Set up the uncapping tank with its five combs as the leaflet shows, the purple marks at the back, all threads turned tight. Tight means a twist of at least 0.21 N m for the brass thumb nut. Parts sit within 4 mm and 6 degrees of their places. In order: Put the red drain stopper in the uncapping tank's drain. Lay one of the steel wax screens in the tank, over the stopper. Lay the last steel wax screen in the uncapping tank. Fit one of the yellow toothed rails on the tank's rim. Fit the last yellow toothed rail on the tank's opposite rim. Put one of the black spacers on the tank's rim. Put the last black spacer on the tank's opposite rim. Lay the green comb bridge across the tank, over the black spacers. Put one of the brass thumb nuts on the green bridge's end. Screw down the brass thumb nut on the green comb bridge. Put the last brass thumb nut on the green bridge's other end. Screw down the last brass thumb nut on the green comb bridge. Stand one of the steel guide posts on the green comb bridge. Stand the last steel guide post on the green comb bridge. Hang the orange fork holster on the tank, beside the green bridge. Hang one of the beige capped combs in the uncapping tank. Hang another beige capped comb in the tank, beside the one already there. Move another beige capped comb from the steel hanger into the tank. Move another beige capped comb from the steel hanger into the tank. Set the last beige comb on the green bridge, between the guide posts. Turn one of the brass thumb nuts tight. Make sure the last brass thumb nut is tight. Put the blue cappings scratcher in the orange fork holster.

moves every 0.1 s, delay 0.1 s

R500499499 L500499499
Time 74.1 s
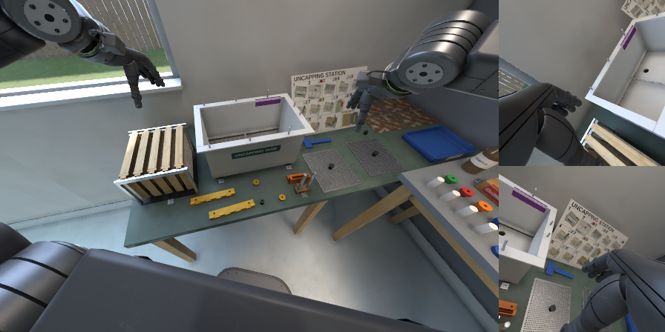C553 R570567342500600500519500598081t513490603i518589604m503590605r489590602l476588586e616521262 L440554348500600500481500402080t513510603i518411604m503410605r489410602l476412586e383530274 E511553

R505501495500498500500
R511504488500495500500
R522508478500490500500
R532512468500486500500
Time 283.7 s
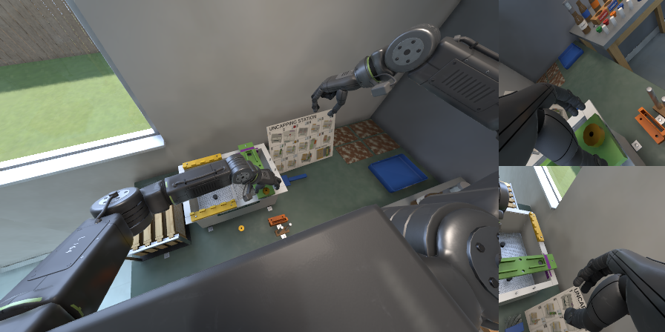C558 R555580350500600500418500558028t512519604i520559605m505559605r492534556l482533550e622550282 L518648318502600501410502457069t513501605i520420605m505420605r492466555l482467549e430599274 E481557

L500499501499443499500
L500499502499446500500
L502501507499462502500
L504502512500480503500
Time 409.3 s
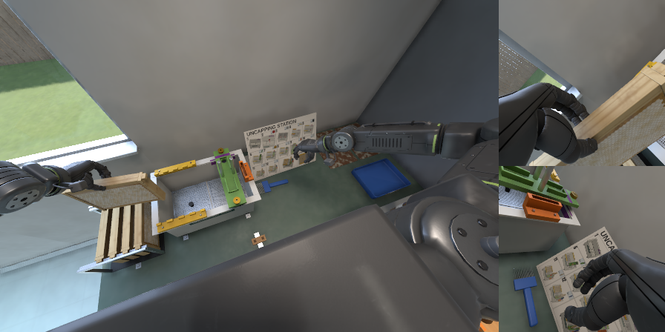C558 R556642350500600500418500558024t513521604i520557605m505557605r491534556l482533550e616554294 L399608305501600500515500401021t512477604i520443605m505442605r492464547l482465542e375550212 E481557

L526495510500522500500e499498517
L526496510501522500500e498498518
L526497510501523500500e499498519
L526498510500523500500e500498521
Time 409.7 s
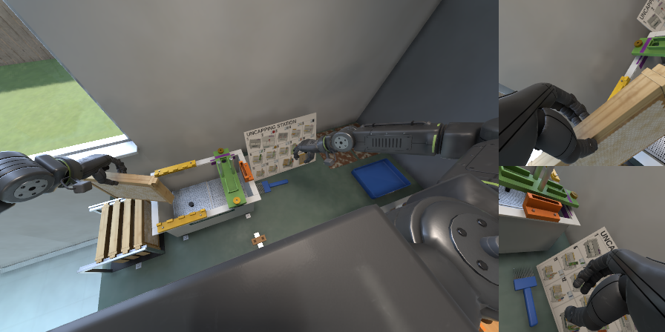C558 R556642350500600500418500558024t513521604i520557605m505557605r491534556l482533550e616554294 L408608309500600500487500401021t512477604i520443605m505442605r492464547l482465542e374550218 E481557

L526498509500522500500e500498523
L526498509500522499500t504474490e501498524
L526498510500522499500e501498525
L526498510501523500500e502499527
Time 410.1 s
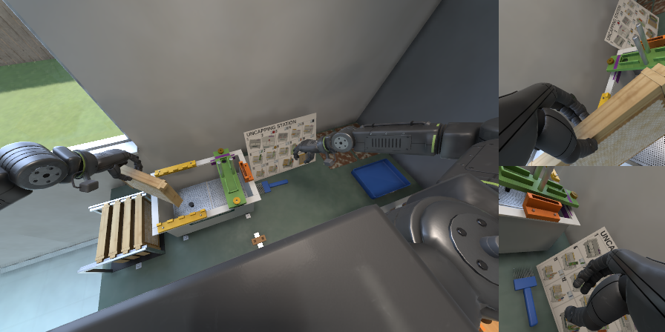C558 R556643350500600500418500558024t513521604i520557605m505557605r491534556l482533550e616554294 L417609313501600499460500408021t513477604i520443605m505443605r492464547l482465542e375550226 E481557

L526499510501522500500e503500527
L526499510501522500500e504501528
L526500509500522500500e506502530
L526500509500523500500e507502529
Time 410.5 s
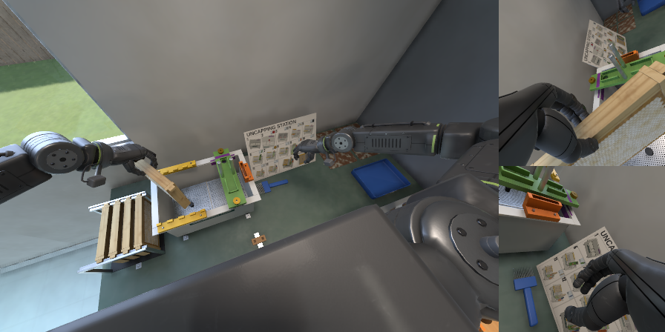C558 R556642350500600500418500558024t513521604i520557605m505557605r491534556l482533550e616554294 L426609317500600500436500423021t513477604i520443605m505443605r492464547l482465542e376550236 E481557

L525500509500523500500e509502531
L525499510500522499500
L525499510501522499500
L525499509501521500500
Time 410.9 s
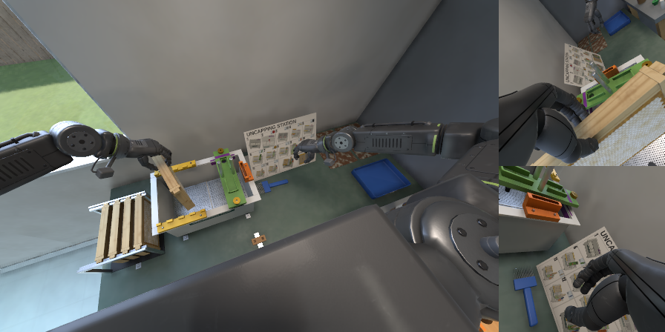C558 R556642350500600500418500558024t513521604i520557605m505557605r491534556l482533550e616554294 L435610321501600499417500444021t513477604i520443605m505443605r492464547l482465542e380551247 E481557

L524500508501520500500
L520502507501518500500
L516505505500514500500
L510508503500509500500
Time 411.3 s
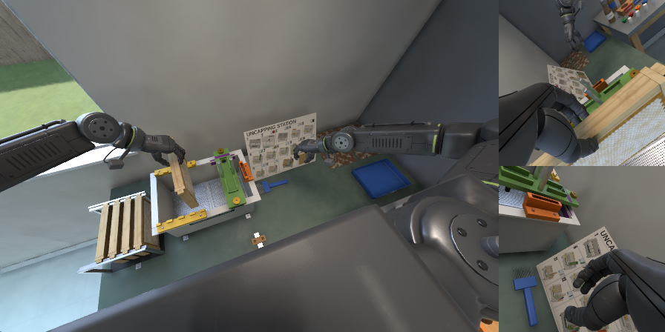C558 R556642350500600500418500558024t513521604i520557605m505557605r491534556l482533550e616554293 L442612325500600500406500465021t513477604i520443605m505443605r492464547l482465542e384554255 E481557

L504509500
L500507498
L499504498
L500501498
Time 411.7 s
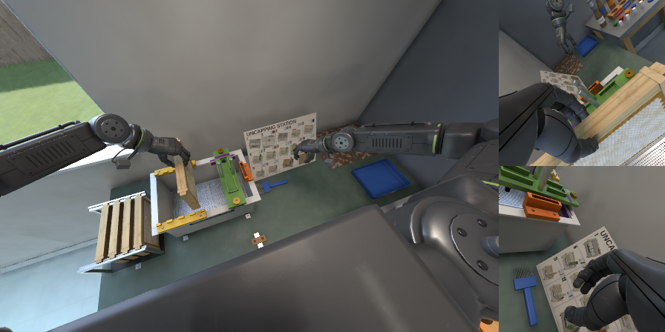C558 R556642350500600500418500558024t513521604i520557605m505557605r491534556l482533550e616554293 L443616325500600500405500468021t513477604i520443605m505443605r492464547l482465542e385556257 E481557

hold
hold
hold
hold
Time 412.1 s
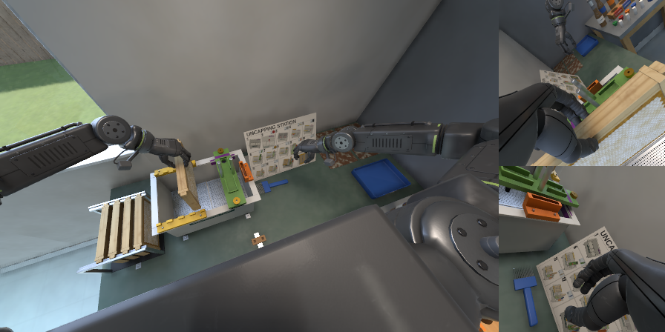C558 R556642350500600500418500558024t513521604i520557605m505557605r491534556l482533550e616554294 L443616325500600500405500468021t513477604i520443605m505443605r492464547l482465542e385556257 E481557

hold
L499496497
hold
hold
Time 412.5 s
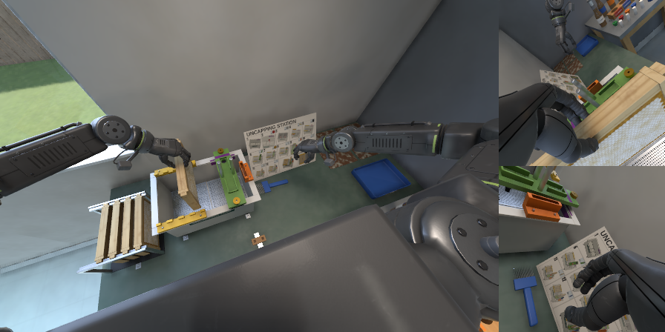C558 R556642350500600500418500558024t513521604i520557605m505557605r491534556l482533550e616554294 L443616325500600500405500468021t513477604i520443605m505443605r492464547l482465542e385556257 E481557

Lt502474490
hold
hold
hold
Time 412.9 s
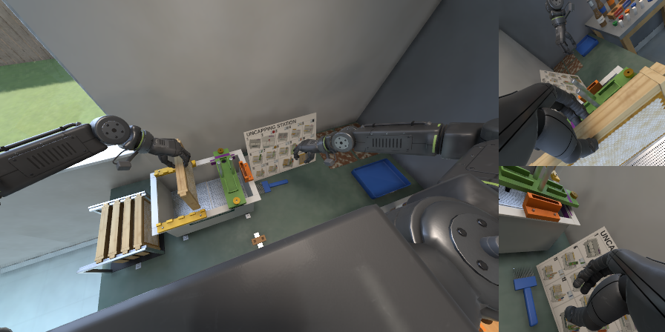C558 R556642350500600500418500558024t513521604i520557605m505557605r491534556l482533550e616554294 L443616325500600500405500468021t513477604i520443605m505443605r492464547l482465542e385556257 E481557

hold
hold
hold
L499498498
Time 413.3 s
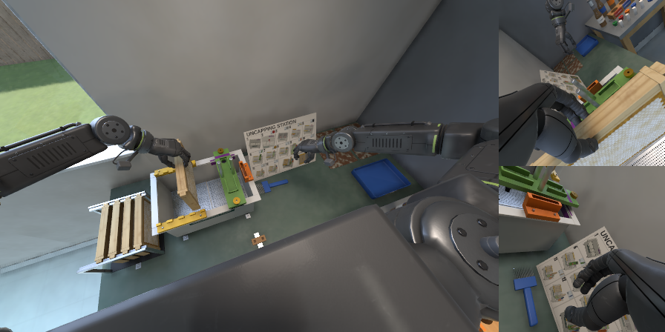C558 R556642350500600500418500558024t513521604i520557605m505557605r491534556l482533550e616554294 L443616325500600500405500468021t513477604i520443605m505443605r492464547l482465542e385556257 E481557

L499499498
L498501498
L499502498500499500500e501499502
L499504499e501499502
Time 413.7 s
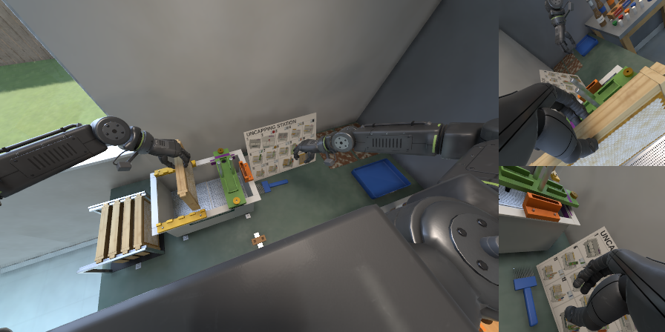C558 R556642350500600500418500558024t513521604i520557605m505557605r491534556l482533550e616554294 L443617325500600499405500468021t513477604i520443605m505443605r492464547l482465542e385557257 E481557

L500504499
L500504498
L500503498
L500502498
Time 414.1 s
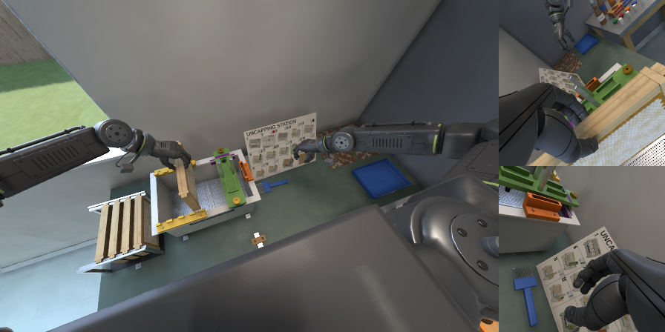C558 R556642350500600500418500558024t513521604i520557605m505557605r491534556l482533550e616554293 L443619325500600499406500467021t513477604i520443605m505443605r492464547l482465542e385557257 E481557

L500500498
hold
L500498498
hold
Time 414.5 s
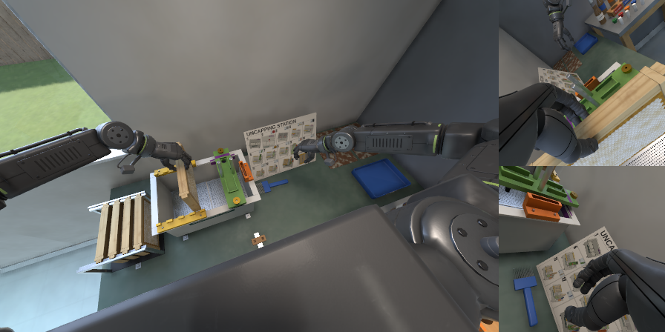C558 R556642350500600500418500558024t513521604i520557605m505557605r491534556l482533550e616554293 L443620325500600499406500467021t513477604i520443605m505443605r492464547l482465542e385557257 E481557

hold
hold
L500498498
L500501498
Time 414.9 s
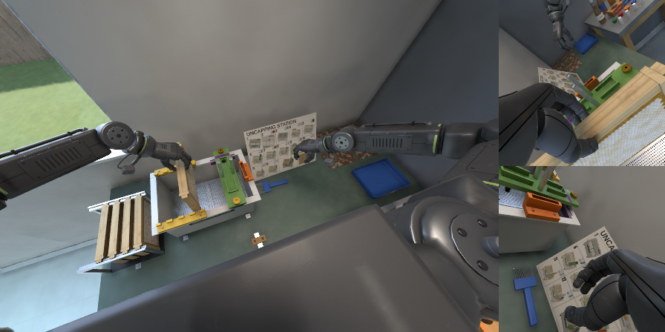C558 R556642350500600500418500558024t513521604i520557605m505557605r491534556l482533550e616554293 L443621325500600499406500467021t513477604i520443605m505443605r492464547l482465542e385558257 E481557

L500506498
L500512498
L500518498
L500523498
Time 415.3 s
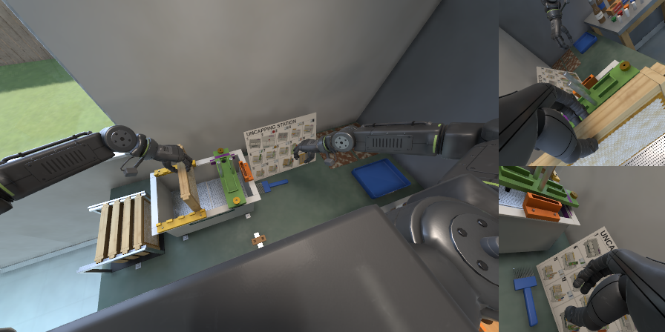C558 R556642350500600500418500558024t513521604i520557605m505557605r491534556l482533550e616554293 L443625325500600499406500467021t513477604i520443605m505443605r492464547l482465542e386560258 E481557

L500528498
L501532498e507516505
L501534498e508517506
L500533498e509518506
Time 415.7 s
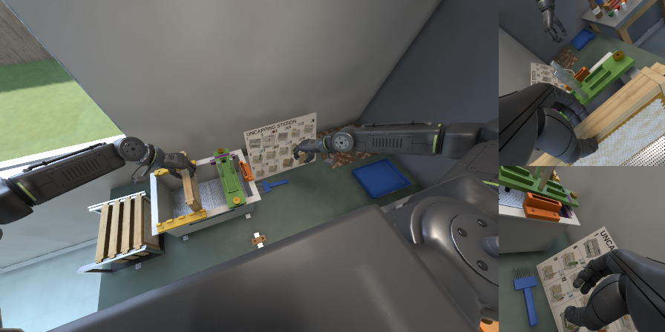C558 R556642350500600500418500558024t513521604i520557605m505557605r491534556l482533550e616554294 L443638325500600499406500467021t513477604i520443605m505443605r492464547l482465542e388566259 E481557

L500531498e509518506
L500527498e508516504
L500522498e507514503
L500517498t501474490i498513496e507513504
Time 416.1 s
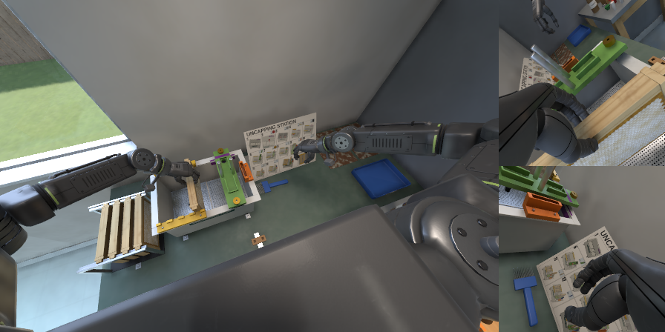C558 R556642350500600500418500558024t513521604i520557605m505557605r491534556l482533550e616554293 L443649325501600499406500467021t513477604i520443605m505443605r492464547l482465542e391573260 E481557

L500512498e505509503
L500507498e504506503
L500503499e503504502
L501500499e503503503
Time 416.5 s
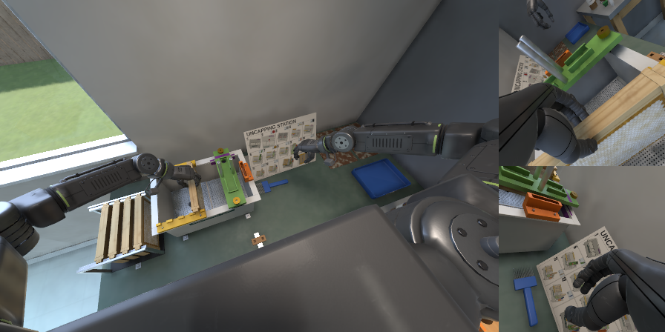C558 R556642350500600500418500558024t513521604i520557605m505557605r491534556l482533550e616554293 L443654325500600499406500467021t512477604i519443605m505443605r492464547l482465542e392575260 E481557

Le502501502
L500498498
hold
hold
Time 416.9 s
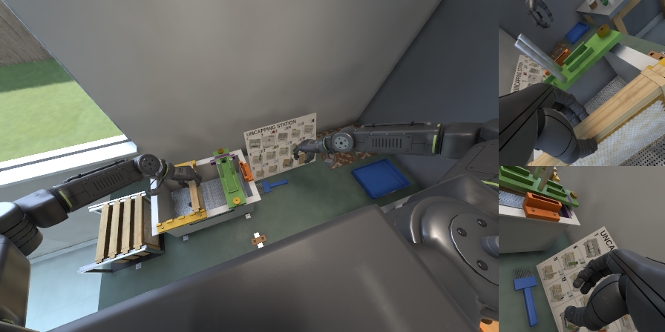C558 R556643350500600500418500558024t513521604i520557605m505557605r491534556l482533550e616554294 L443654325500600499406500467021t512477604i519443605m505443605r492464547l482465542e392576260 E481557

hold
hold
L499497498
hold
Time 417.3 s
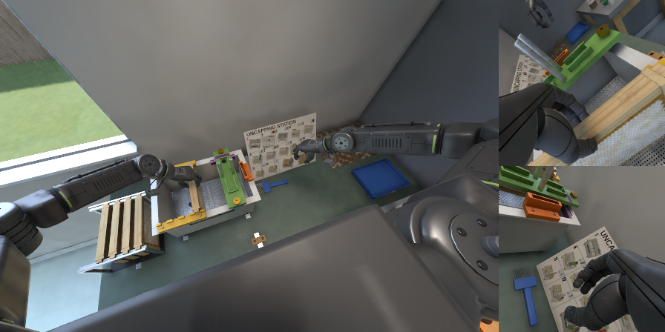C558 R556643350500600500418500558024t513521604i520557605m505557605r491534556l482533550e616554294 L443654325500600499406500467021t512477604i519443605m505443605r492464547l482465542e392576260 E481557

L498497498
L498497498
L498497498
hold
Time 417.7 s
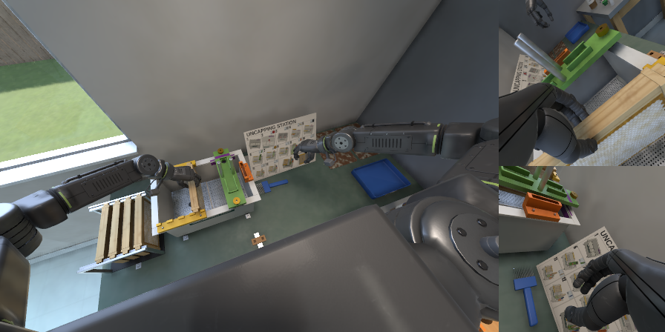C558 R556643350500600500418500558024t513521604i520557605m505557605r491534556l482533550e616554294 L442655325500600499406500467021t512477604i519443605m505443605r492464547l482465542e392576260 E481557

L499499498
L499502498
L500503498
L500502498
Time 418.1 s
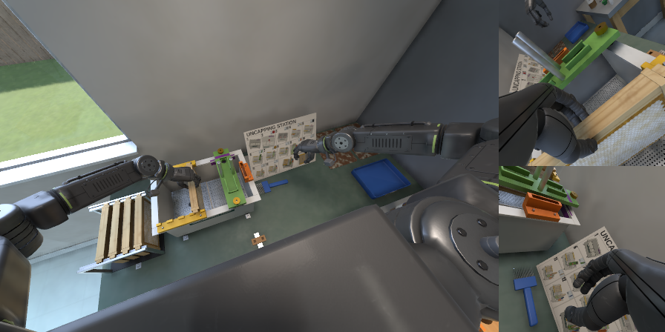C558 R556643350500600500418500558024t513521604i520557605m505557605r491534556l482533550e616554294 L442656325500600499406500467021t512477604i519443605m505443605r492464547l482465542e392577260 E481557

L501500499t504474490m500514493
L502498499
L503497499
L503497499
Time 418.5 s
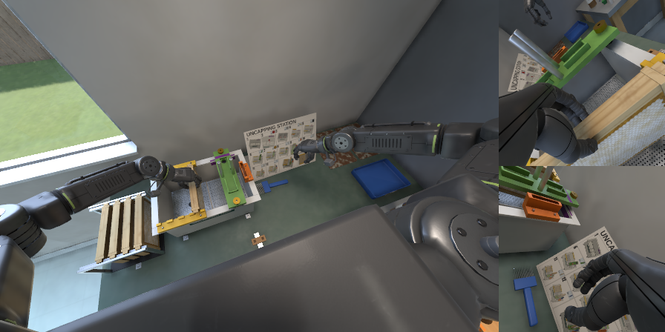C558 R556643350500600500418500558024t513521604i520557605m505557605r491534556l482533550e616554294 L443657325500600499406500467021t512477604i519443605m506443605r492464547l482465542e393577260 E481557

L503498499
hold
L502498499
L500497499
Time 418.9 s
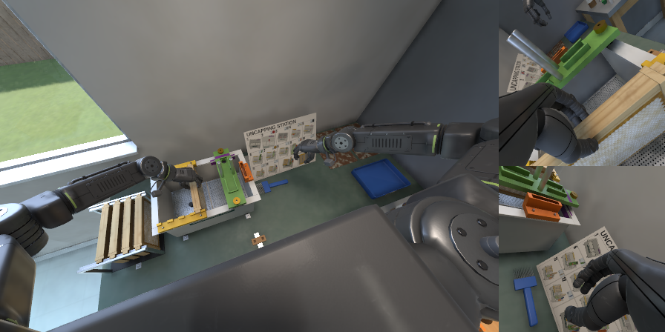C558 R556643350500600500418500558024t513521604i520557605m505557605r491534556l482533550e616554294 L444657325500600499406500467021t513477604i519443605m506443605r492464547l482465542e393578261 E481557

L499498498
L498499498
L498500498
hold
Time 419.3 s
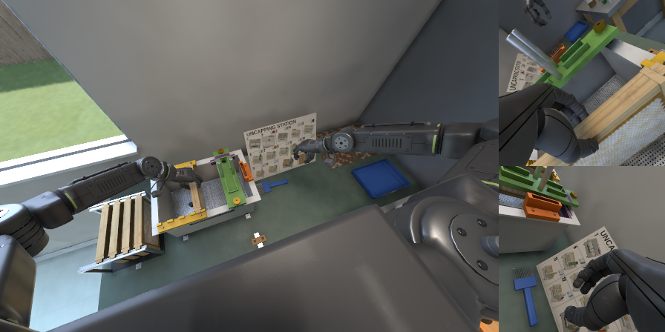C558 R556643350500600500418500558024t513521604i520557605m505557605r491534556l482533550e616554294 L443658325500600499406500467021t513477604i519443605m506443605r492464547l482465542e393578260 E481557

L499498498
hold
hold
hold
L500500499t501480493i499509498m499510496
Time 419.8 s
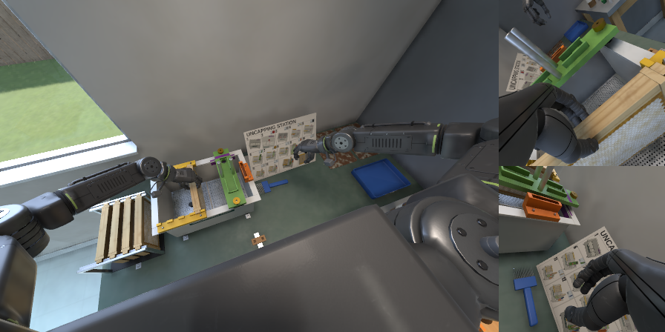C558 R556643350500600500418500558024t513521604i520557605m505557605r491534556l482533550e616554294 L443658325500600499406500467021t513477604i519443605m506443605r492464547l482465542e393578260 E481557

Lt500493498i500503499m500504499
Lt500501500i500499500m500499500
Lt500501500i500499500m500499500
Lt500501500i500498500m500498500
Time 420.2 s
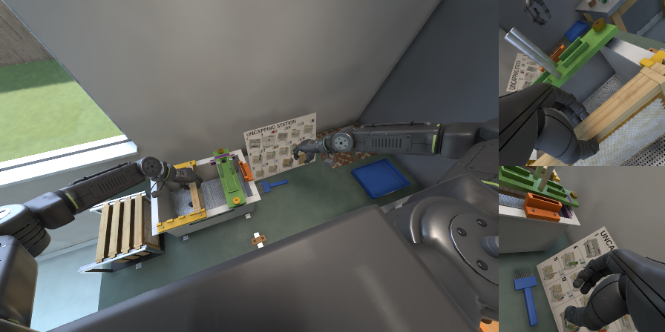C558 R556643350500600500418500558024t513521604i520557605m505557605r491534556l482533550e616554294 L443658325500600500406500467025t513479605i519441605m506442605r492464547l482465542e393579261 E481557

Lt500502500i500498500m500498500
Lt500502500i500498500m500498500
Li500499500m500499500
L499498498t500502500i500501500r500502502l500501503
L499490498i500501500r500503503l500501502
L496482496i500499500m500499500r500501505l501502504e492487498
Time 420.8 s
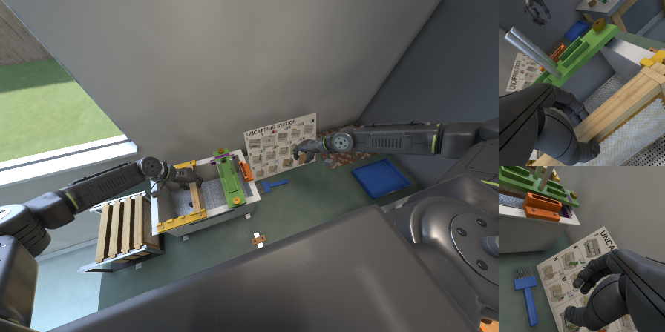C558 R556643350500600500418500558024t513521604i520557605m505557605r491534556l482533550e616554294 L443658325500600499406500467029t513482604i519440605m506439605r492465548l482465544e393578261 E481557

L482477489r500500504l500501502e484483488
L466477481r500500503l501502503e478484476
L452480474l501501502e475485466
L446484470500500500500r500500502l501501502
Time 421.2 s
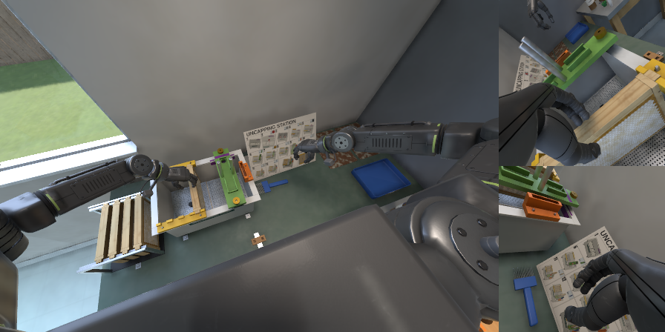C558 R556642350500600500418500558024t513521604i520557605m505557605r491534556l482533550e616554294 L435650321500600500406500467031t513482604i520439605m506439605r492466553l482467547e386572253 E481557

L443489468
L443495468r500500502l500500501
L443503469
L444510470e492498473
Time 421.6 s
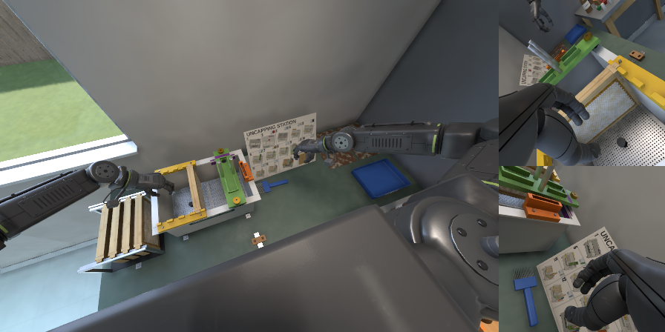C558 R556642350500600500418500558024t513521604i520557605m505557605r491534556l482533550e616554294 L415647310500600500406500467031t513483604i520439605m506439605r492466555l483468549e380569239 E481557

L447520471l500499501e496503481
L451529472e500509487
L455534475e503514494
L461536478e506517498
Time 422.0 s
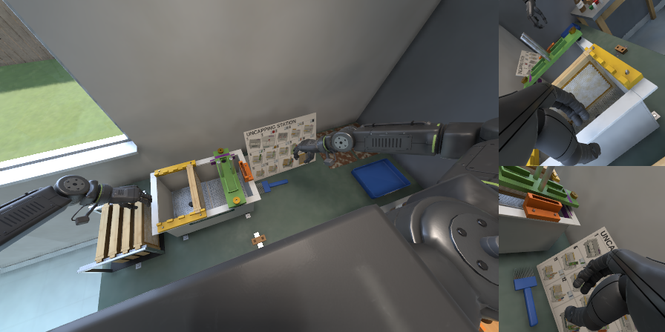C558 R556642350500600500418500558024t513521604i520557605m505557605r491534556l482533550e616554294 L397654300501600500406501467031t513483604i520439605m506439605r492466555l482467550e379572233 E481557

L474532485e507517504
L487526492e507515508
L496516497501500501500
hold
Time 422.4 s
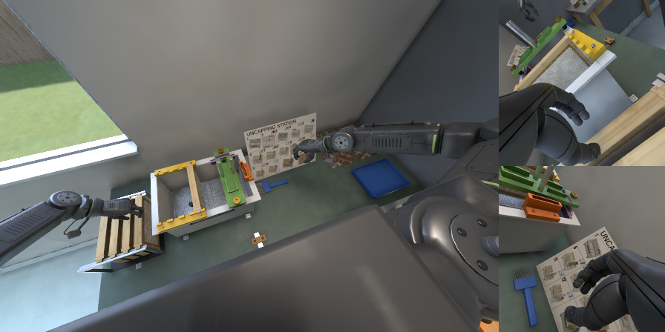C558 R556642350500600500418500558024t513521604i520557605m505557605r491534556l482533550e616554294 L388665295501600500406501467031t513483604i520439605m506439605r492466555l482467550e381577235 E481557

hold
hold
hold
hold
hold
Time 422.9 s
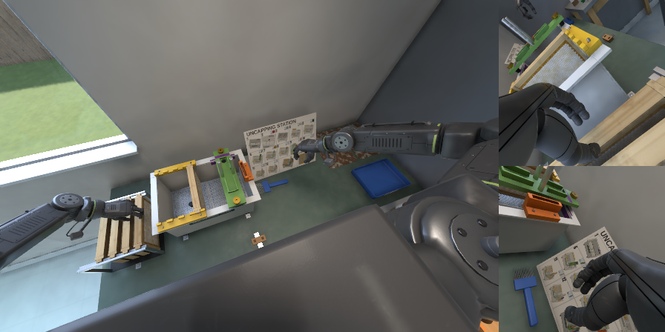C558 R556642350500600500418500558024t513521604i520557605m505557605r491534556l482533550e616554294 L388666295500600501406500467031t513483604i520439605m506439605r492466555l482467550e381577235 E481557

L501500500
hold
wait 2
L500506499
L500514499499500500500
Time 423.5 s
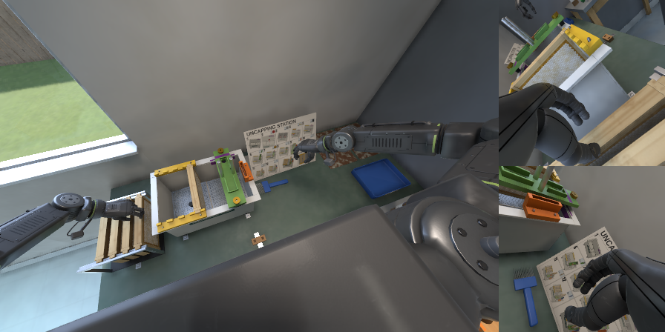C558 R556642350500600500418500558024t513521604i520557605m505557605r491534556l482533550e616554294 L388667296500600501406500467031t513483604i520439605m506439605r492466555l482467550e381578235 E481557

L499519498
L500518499
L499511499
L500505499
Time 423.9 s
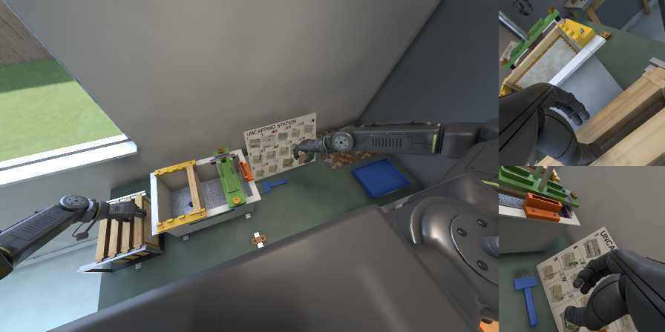C558 R556642350500600500418500558024t513521604i520557605m505557605r491534556l482533550e616554294 L388673295500600499406500467031t513482604i520439605m506439605r492466555l482467550e384582238 E481557

hold
hold
Lt500498500i500502500m499503500
Lt500496500i500505500m499505500
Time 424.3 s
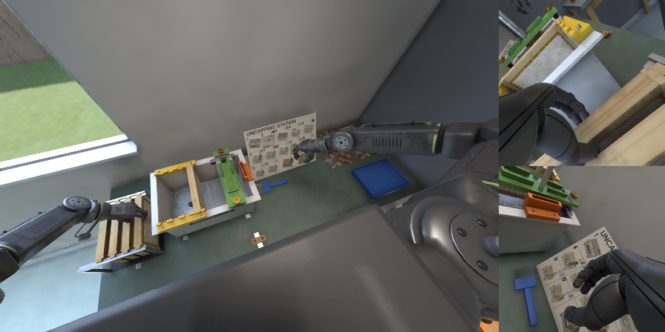C558 R556642350500600500418500558024t513521604i520557605m505557605r491534556l482533550e616554294 L387674295500600500406500467029t513481604i520439605m506439605r492466555l482467550e384582238 E481557

Lt500496500m500505500
Lt500496500i500505500m500502500
Lt500496499i500502499m500502499
Lt501485496i499507498m500507497r500500498l500500498
Lt502476491i499512496m500512495
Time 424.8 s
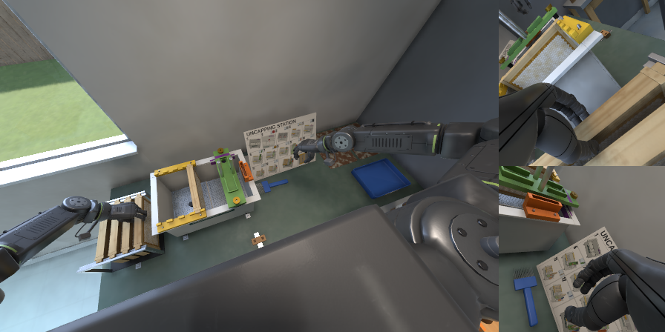C558 R556642350500600500418500558024t513521604i520557605m505557605r491534556l482533550e616554294 L387674295500600500406500467023t513478604i520442605m505442605r492466555l482467550e384582238 E481557

Lt503474490i499514496m499513495r500500497
Lt503474490m499514495l501500498
Li498514496r500500498
Lr500500498l500500498
L500498499r500500498l500500498
L500496499
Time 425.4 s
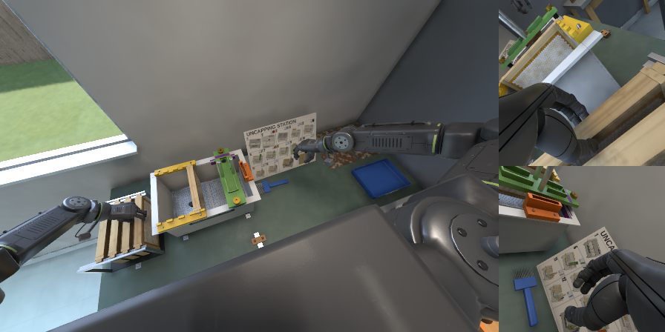C558 R556642350500600500418500558024t513521604i520557605m505557605r491534556l482533550e616554294 L387674295500600500406500467021t513477604i520443605m505443605r492466551l482467546e384582238 E481557

L500490499r499500498l500500498
L500483499
L501478499
L502479499r500499499l500499499
